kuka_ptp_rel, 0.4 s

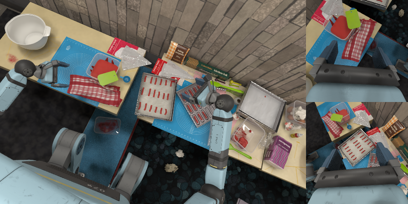R joints 30 36 -18 98 -99 75 -46, 643 -279 362, 31 74 -60, 93 -36 4, 94. L joints -3 34 -1 116 67 -70 126, 496 318 245, 41 -62 -67, -89 -42 -17, 94. Torso joints 7. Camera 244 -109 1164, 31 -3 -95, 36 -92 15

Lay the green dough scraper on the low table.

L: PTP_REL {A1 9.29, A2 -7.98, A3 -9.66, A4 -7.67, A5 -15.21, A6 -1.23, A7 12.96}
